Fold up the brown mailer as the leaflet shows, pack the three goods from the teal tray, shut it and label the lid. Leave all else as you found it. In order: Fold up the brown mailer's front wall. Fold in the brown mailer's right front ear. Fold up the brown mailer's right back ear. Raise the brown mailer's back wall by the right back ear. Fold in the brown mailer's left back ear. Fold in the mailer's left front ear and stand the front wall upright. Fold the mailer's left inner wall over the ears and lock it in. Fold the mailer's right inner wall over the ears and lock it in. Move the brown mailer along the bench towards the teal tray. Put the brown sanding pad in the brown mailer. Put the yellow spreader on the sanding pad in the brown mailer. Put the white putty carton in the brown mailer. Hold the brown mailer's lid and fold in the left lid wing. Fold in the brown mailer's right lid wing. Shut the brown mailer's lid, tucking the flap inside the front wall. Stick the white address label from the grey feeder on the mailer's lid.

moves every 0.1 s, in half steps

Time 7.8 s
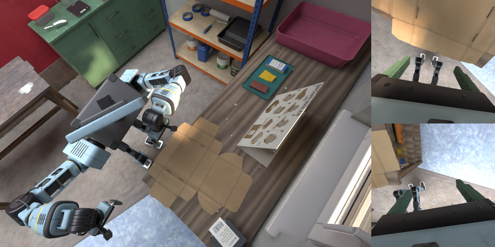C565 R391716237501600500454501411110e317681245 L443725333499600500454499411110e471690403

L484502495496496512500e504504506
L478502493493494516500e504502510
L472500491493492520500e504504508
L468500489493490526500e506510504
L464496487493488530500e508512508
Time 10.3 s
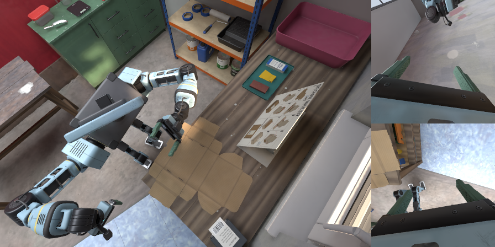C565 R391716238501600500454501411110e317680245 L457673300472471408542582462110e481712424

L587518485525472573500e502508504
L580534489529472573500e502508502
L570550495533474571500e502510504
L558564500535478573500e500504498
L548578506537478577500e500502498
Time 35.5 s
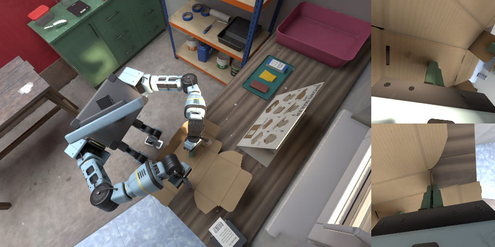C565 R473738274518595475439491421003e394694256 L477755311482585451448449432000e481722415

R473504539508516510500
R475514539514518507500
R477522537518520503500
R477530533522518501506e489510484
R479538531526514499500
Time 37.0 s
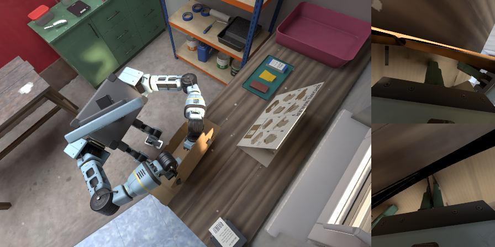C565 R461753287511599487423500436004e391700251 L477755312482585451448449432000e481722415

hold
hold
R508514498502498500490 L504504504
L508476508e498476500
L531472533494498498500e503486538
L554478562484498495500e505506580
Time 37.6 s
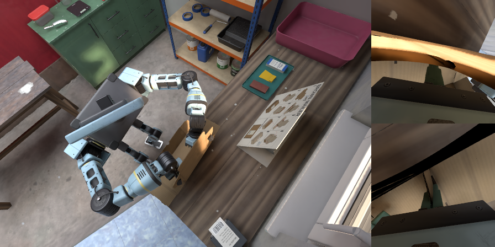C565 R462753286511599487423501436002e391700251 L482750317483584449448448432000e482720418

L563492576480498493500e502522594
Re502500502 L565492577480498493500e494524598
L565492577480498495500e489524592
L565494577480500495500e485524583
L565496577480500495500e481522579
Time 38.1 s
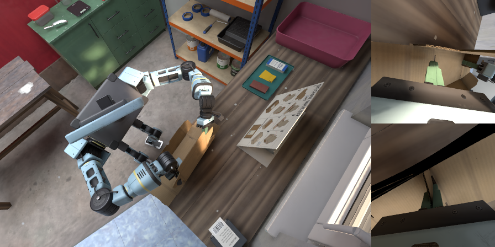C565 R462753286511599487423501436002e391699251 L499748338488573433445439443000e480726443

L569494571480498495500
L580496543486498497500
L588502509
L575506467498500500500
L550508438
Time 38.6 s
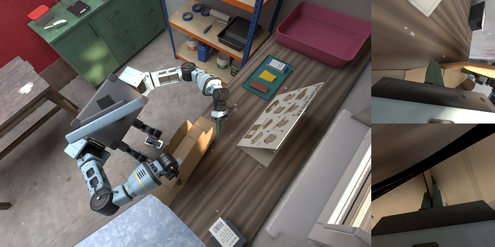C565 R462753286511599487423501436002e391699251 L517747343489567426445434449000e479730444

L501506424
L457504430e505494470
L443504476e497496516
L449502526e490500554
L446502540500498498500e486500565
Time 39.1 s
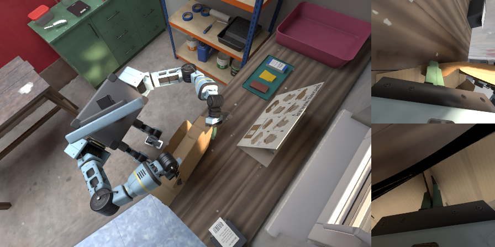C565 R462753286511599487423501436002e391699251 L510748334490567426445435448000e480729441

L437504526500498496500
L432504503502496490500
L437502484505496486500
L443502466505494484500
L452500450503494482500
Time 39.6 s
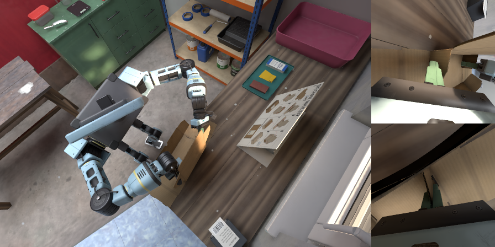C565 R462753287511599487424501436002e391699251 L493748334501569428441443444000e478727448

L462500439505494482500e514478446
L479500429505492484500e515476433
L505500430502494488500
L520500437500498494500
L518500461
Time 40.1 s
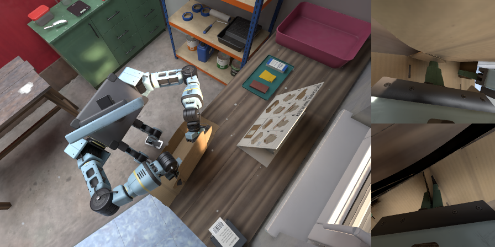C565 R462753286512598487423501436002e391699251 L490748316514571431437452439000e482723432

L509500486
hold
hold
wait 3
L504502500
hold
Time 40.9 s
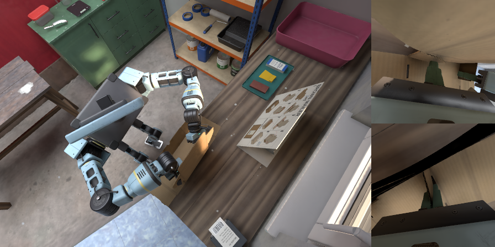C565 R462753286512598487423501436002e391699251 L491748315514570430437452439000e482723430

hold
L502502498
hold
L497500522504500502500
L492494566512502506500
L484486597518504511500
L478482603520504513500e485474573
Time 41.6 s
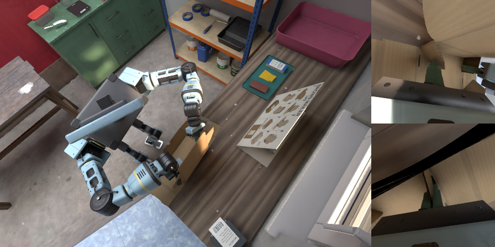C565 R462753286512598487423501436002e391699251 L489747328510576436438454436000e480722439

L468474599520504513500
L458468592519504515500
L451468588519504515500
L443474588519504515500
L433488584519504515500e478482551
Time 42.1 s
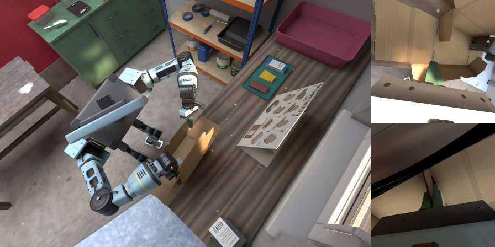C565 R462753286512598487423501436002e391699251 L477739353498586450442458430000e475716455

L425504579519506515500
L438528560516504511500
L467558531508502506500
L500566500
L527548481
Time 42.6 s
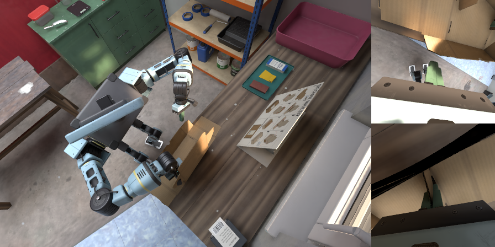C565 R462753286512598487423501436002e391699251 L465746366490590458443461428000e472718463

L543524470504500502500
L551504466506502504500
L551496464508502506500e522492445
L551492464510502506500e520486445
L546490458510502506500e520486435
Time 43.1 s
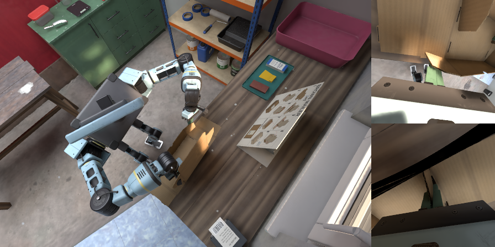C565 R462753286512598487423500436002e391699251 L478750357485592464444462426000e477718451

L534486449508502508500e519486427
L516486443508502506500e515482425
L498486440508502506500
L480492441510502506500
L468494447510502506500
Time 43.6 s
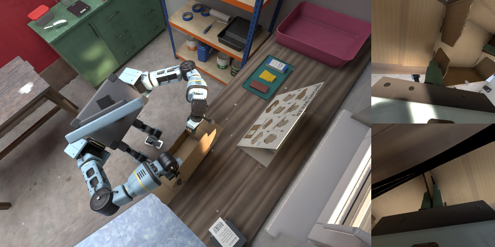C565 R462753286511598487423500436002e391699251 L481746342478594473445465424000e481714431

L456500454508502508500
L445506468508500508500
L441514484508500506500
L440520496506502504500
L454520502502502504500e500500500
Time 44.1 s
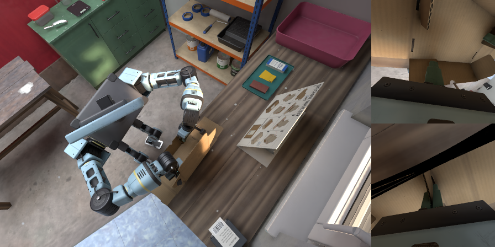C565 R462753286512598487423500436002e391699251 L468747335473594480446468422000e481714421

L478510503e500498506
hold
hold
hold
L491468522494498498500
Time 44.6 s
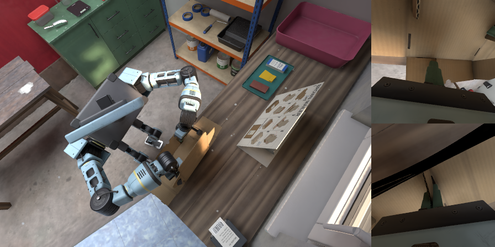C565 R462753286512598487424501435002e391699251 L463749336472594480446467422000e481714422

L478434545488494494500
L466430553486494491500
L460454547486494493500
L465498539486494493500
L479536529486494493500e492514556
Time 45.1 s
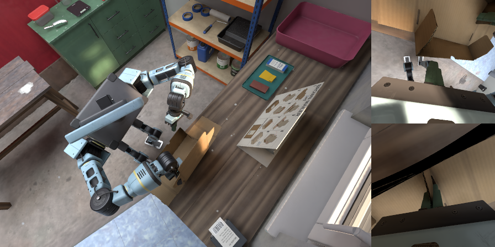C565 R462753286512598487424501435002e391699251 L454739348481592466448461424000e479710438

L514542505486494493500
R500514500500500502500 L549528480486494491500
R500514500492500494500 L563508470486494491500
R500514500481498485500 L561494472486494493500
R502514500471498477500 L542490490484494493500
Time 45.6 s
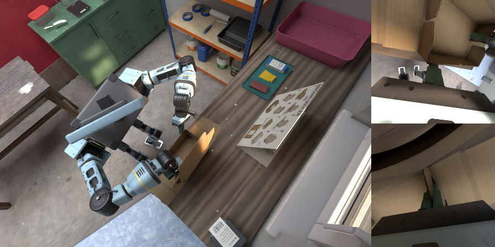C565 R462753286517597481423501436003e391698251 L466743343489588453449455427000e479715443

R502514502467498475500 L524496507484494491500
R500518504465498473500 L517498515486492491500
R502516502469498473500 L515500523486492491500
R500516502485498477500e498514492 L522502551486494491500
R500516502503498480500e485532473 L529500579486494491500
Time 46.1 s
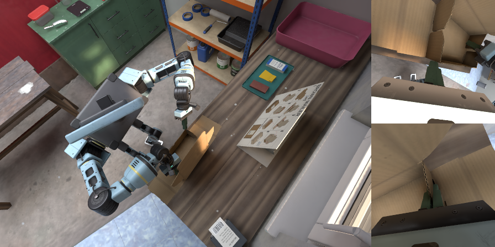C565 R462752286533588465424503435002e390696252 L471743352499581441449449431000e475718457

R498514500515500477500e471530465 L539494590486494491500e444514612
R500514500521502475500 L549492588486494491500
R500514500519502477500 L563488576
R500514500517502479500 L576490563
R500516500511502482500 L587494523
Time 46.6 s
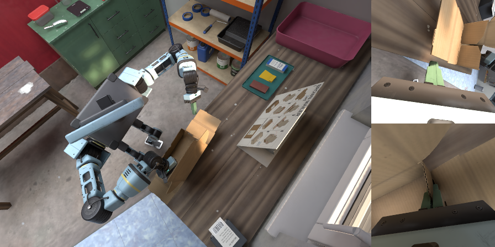C565 R462752286545587481426525438002e382702243 L485740372504576435449445434000e462722478

R500516500506502488500 L595500486
L592504455e544496440
L584506441
R502518500498502494500 L581504433500498498500
L569504433
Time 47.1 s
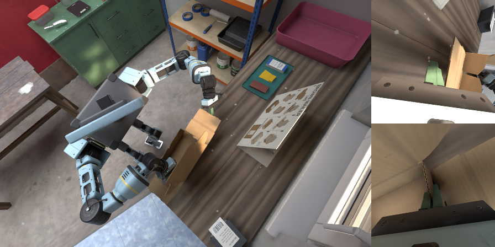C565 R462751286548586484427529439002e380703242 L511740359504576435449445434000e472722462

R502518500492502498500 L530498441498498502500
R504518502486502503500 L490492454496500504500
R504520502480502507500 L477480465500500500500
R504520502476502511500 L481472471504500496510e507476478
R504520502476502511500 L483470475508500492500e505470480
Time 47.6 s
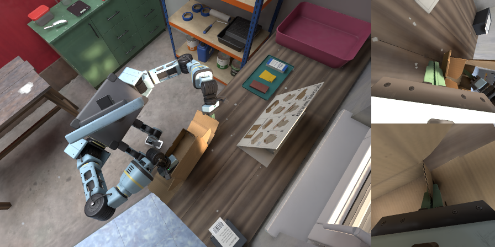C565 R462752286539588472424513436002e385700246 L509736349504576436449446433009e477720452

R502522500476502511500e535486531 L485474479512500490522
R502524500480500507500 L487476479519500487500
R502528500484500505500 L487480479523500483500
L491488486514500489500
hold
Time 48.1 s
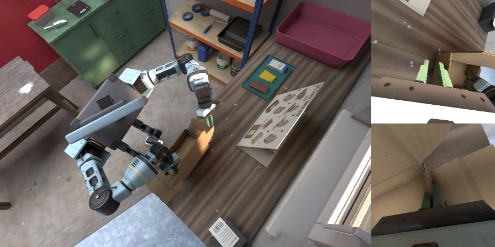C565 R462752287532587463424501435002e391697252 L506730345514584447444463426023e478712444

hold
hold
L486496497512500492514
L470490495523500485528
R500526498494500498500 L465486483525500481500
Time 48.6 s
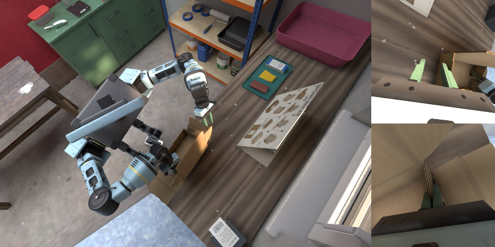C565 R462752287533587464423502436002e390698251 L505729347519587454443472423039e478708443

L465494467527502481529
L470500457529504481500
L460510442529508483520
L464520443525504485500e497466428
L475516463512500492496
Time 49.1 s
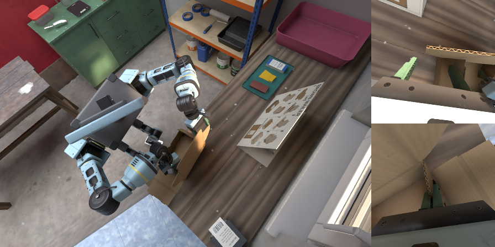C565 R462752287533586461423500436002e391697252 L497727338534590473440499420079e478699428

L477528467
L477540467502502502474
L477544469502502504500
L481548473
L487550481504500504500
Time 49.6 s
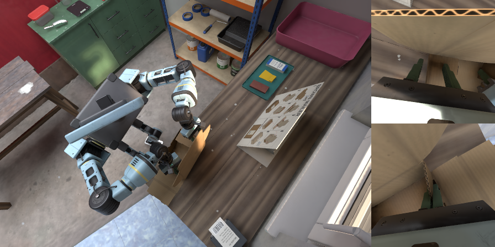C565 R462752287533586461423500436002e391697252 L491736330534591475440500420049e478701421

L494550490504502504504
L500552496504502504500
L504556500504500504500e506522502
L506562502502500504500e504524504
L508562504502500504484e506524504
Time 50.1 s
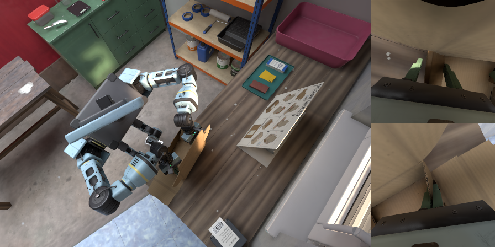C565 R462752287533586461423500436002e391697253 L491750330531592477440500420053e480706419

L510542508
L510520508500500500475
L512506510500500500500
L512500510500500500486
L510494506
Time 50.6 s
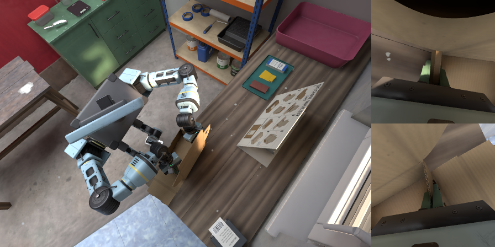C565 R462752287533586461423500436002e391697253 L492753332531592477440500420014e480709422

L508490504500500500493
L508486504498502502493
L502482502496504504494
L498484500494506506495
L498486498494508506495
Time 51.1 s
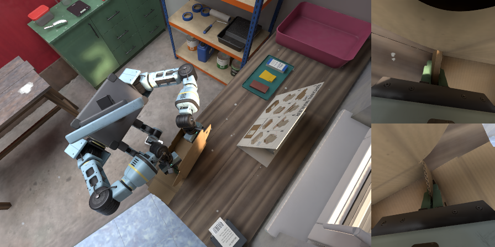C565 R462752288534586462424501435002e391697252 L494752333534592482443505418009e480708420

hold
hold
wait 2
L498496500488510502508
L500502500484510495500
L502506498480510489500
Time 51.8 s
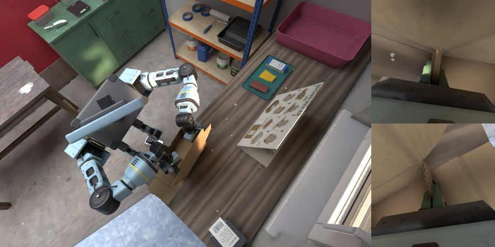C565 R462752288534586462424500434002e391697253 L494753333536591478442503419011e480709422

L504508498482506487508
L504516500483506485500
L504524502483506483508
L504532504483506483500
L504538504483506481508
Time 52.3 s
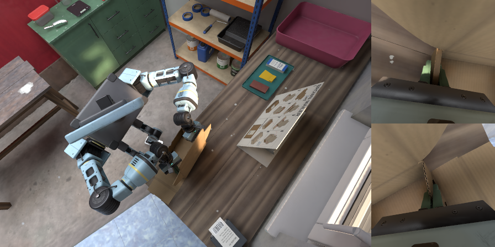C565 R462752288534586462425500434002e392697253 L495752332543586470442500418013e480710425

L504540506
hold
hold
L504528506498502498490e501508514
L504514504506498508500e498492492
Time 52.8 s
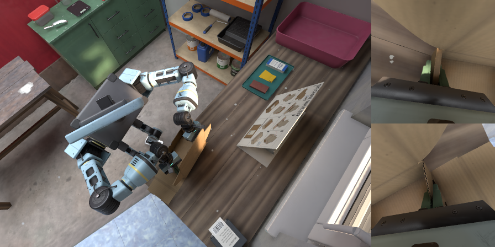C565 R462752288534586462425500434002e391697253 L494752333542586471443501418012e480710425

Re502508498 L506498500511494518500e497488480
L506484496511494526495
L502482496505498520495
L502484496500498510495
L500490498
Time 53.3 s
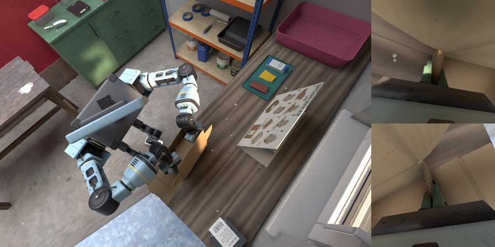C565 R462752288534586463424503435002e391697252 L495751332536592481446504416009e480707420

L500492498496498510500
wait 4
L502500498492500504508
L504508498490500498500
L506512496488502490500
L508516496489502486508
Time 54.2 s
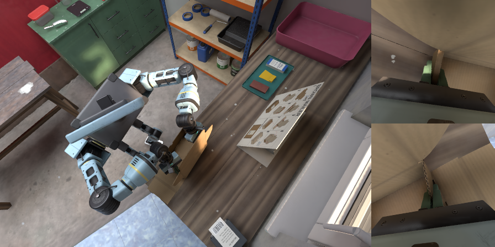C565 R462752288533586461424500435002e391697253 L496752332538590477445502417010e480708422

L508520498491502484500
L508528498493502484500
L508536498491502482500
L508544500491504480500
hold
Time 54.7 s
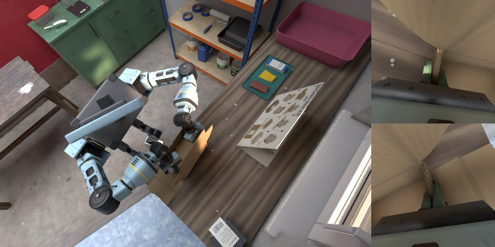C565 R462752288533586462424500434002e392697253 L497752332546584471444503417010e480709424

L504546502
hold
hold
R504512496498502498528 L504546502494502488490
R508492500
R508450500
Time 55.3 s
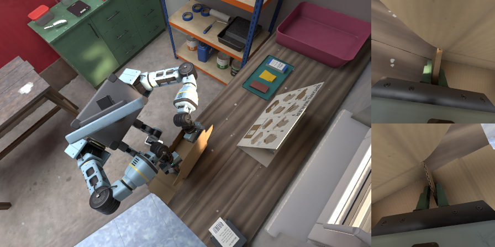C565 R463750288533586461424500435025e392697253 L497752332546584471444503417009e480709424

R506408500
R500398494508496492500e471484483
R491410484521490487470e450504458
R470446459527486483500e423540429
R450478438529484481500
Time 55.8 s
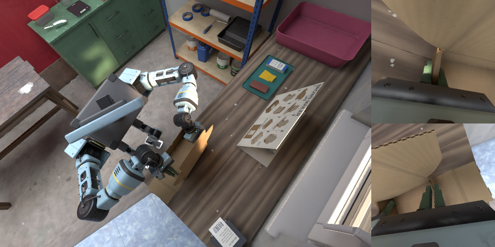C565 R457729282545586478431518430000e381696245 L497752332546584471444503417009e480709424

R441506424529484483500
R443514424527484483500
R447520422527484483500
R447522420527484483500 L504544502
R447524420525486485500e372546485 L504528502490502498500
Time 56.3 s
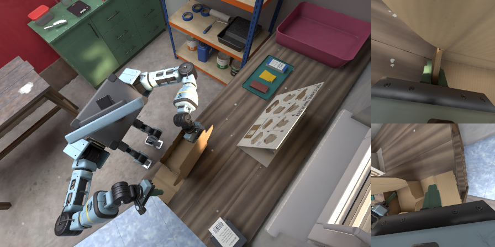C565 R442733261560579508447547429000e345714229 L497752332546584471444502417009e480709424

R449522424520488489500 L506514502484500507500
R470520455512494494500 L506510504477500513500
R496520490504498498500 L508510504475500515500
R515516519 L508510504475500513500e498520540
R525510533 L508510504480500511500e499520538
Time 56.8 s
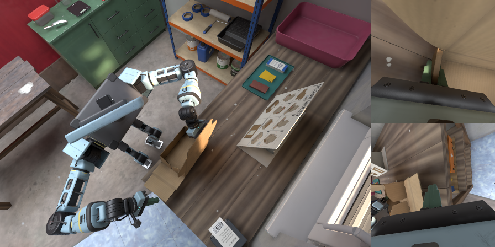C565 R438737255563576517453555431000e331719229 L497752332534582455446478419009e480714434

R529506539 L506510502486500507500e499518528
R529504539 L504510500492502504500
R530496541502500498500 L504510500502502496500
R530492541504500496500 L502510498510500490500
R525482535500500500500 L500510496517500485500
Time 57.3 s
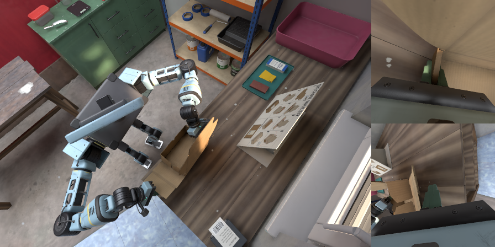C565 R445736265564575518453556432000e341718229 L498752332533582454446476419009e480715435

R521474527496500504510 L498510494521500483500
R517472521492500506500 L498512494521500483500
R515474519488500508522 L498512494521500483500
R515478519479500513500 L498518494519500485500
R515482517477500517500e559456518 L498522496512500488500
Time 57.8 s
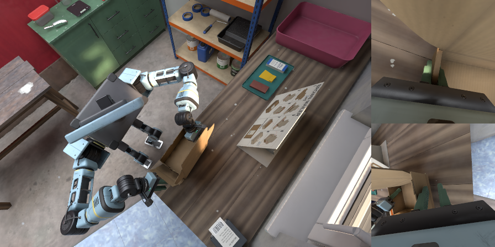C565 R450729272557582508449542425023e354711231 L497752332545584470444501417009e480710426

R510488512484500511500 L498524496
hold
hold
hold
hold
hold
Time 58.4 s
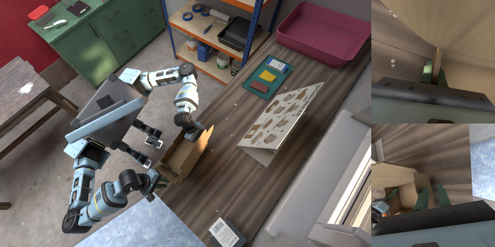C565 R450728273554584503448537423023e358707233 L497752332546584472444503417009e480709424

R508494506490500508514
R516488513479498515527
R519484519473498519500
R517488519473500519523
R517488521473502519500
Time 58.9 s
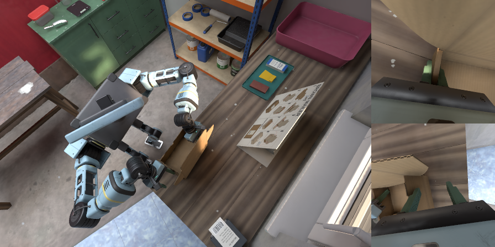C565 R453724277542590486445513418067e371700239 L497752332546584472444503417009e480709424

R517490521475500517516
R523500529484500511500
R527512535494500506496e539484529
R527528535
R525538533502500500474
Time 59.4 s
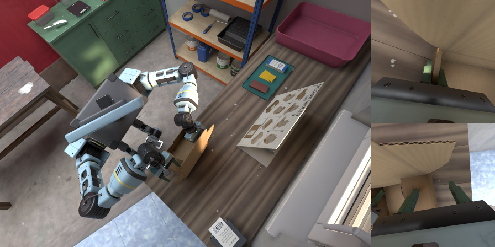C565 R459727285534591476443499418068e383694248 L497752332546584472444502417009e480709424

R525544533
R521544529502498502500
R513546519504498504500
R508548510504500504504
R502550502
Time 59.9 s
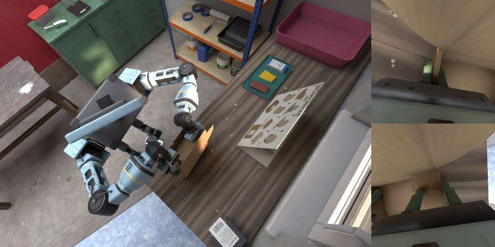C565 R463737291533592477444500417051e390699250 L497752332546584472444503417009e480709424

R500552498502500502500e502520494
R500558496502498502500e498524490
R500560494502500504484e500528490
R496540492e498520492
R494516490500500500478e490506492 L500524498e500504500
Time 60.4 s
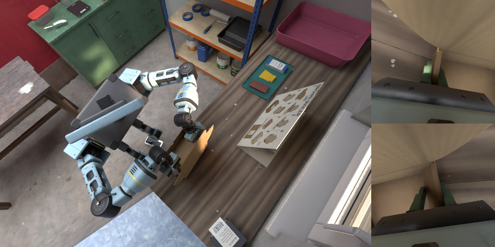C565 R462750289531592478443499418032e389704248 L497752332546584472444503417009e480709424

R494508490
R496504492502498500490
R496500492500500502490
R496496494498500504490
R498492496498500504490
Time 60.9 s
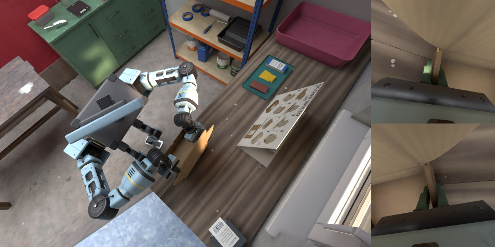C565 R460749287532593480443501418015e387705246 L497752332546584472444503417009e480708424

R502490498498498502491
R502494500498498502493
R504496502498500500495
R504496502500500498495
R504496504502500498495
